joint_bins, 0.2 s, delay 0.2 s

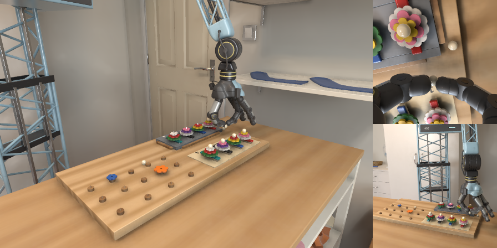R joints -18 79 -9 78 22 24 -51, 769 144 59, 1 0 -100, 69 73 1, 5, tips 0 -17 157, 30 111 168, 0 11 159, -30 110 168. Torso joints 881. Camera 895 -757 373, -28 90 -32, 95 30 -1

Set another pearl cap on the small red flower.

124 123 123 141 147 122 141 0 128 128 128 128 125 130 128 128 128 128 127 129 128
